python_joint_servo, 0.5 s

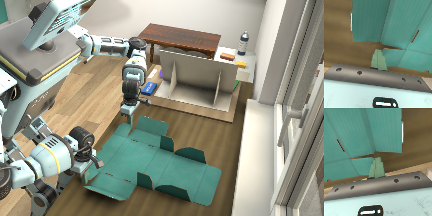R joints 92 50 -78 124 69 -92 72, 406 -205 26, 0 -1 -100, -1 -100 1, 0. L joints 106 50 -94 123 74 -83 75, 407 203 28, -1 1 -100, -1 -100 -1, 0. Torso joints 354. Base. Camera 950 -975 1002, -26 79 -56, 93 35 7
right.servo_j([1.602, 0.868, -1.355, 2.163, 1.203, -1.608, 1.264])
right.gripper.move(0.000)
left.servo_j([1.858, 0.868, -1.644, 2.154, 1.295, -1.455, 1.302])
left.gripper.move(0.000)
torso.move(0.354)
base.move(0.000, 0.000, 0.000)

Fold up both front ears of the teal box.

right.servo_j([1.665, 0.731, -1.294, 2.177, 1.303, -1.625, 1.389])
right.gripper.move(0.001)
left.servo_j([1.893, 0.746, -1.545, 2.165, 1.399, -1.456, 1.407])
torso.move(0.355)
